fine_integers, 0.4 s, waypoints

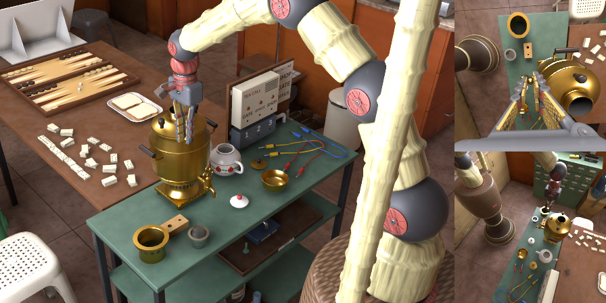R 702 130 323, 1 0 -100, 98 20 1, 13. Camera -384 671 1125, 69 -43 -58, -52 -86 2
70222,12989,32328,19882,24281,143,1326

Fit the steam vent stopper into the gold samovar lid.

75695,7466,36324,20909,23346,67,700
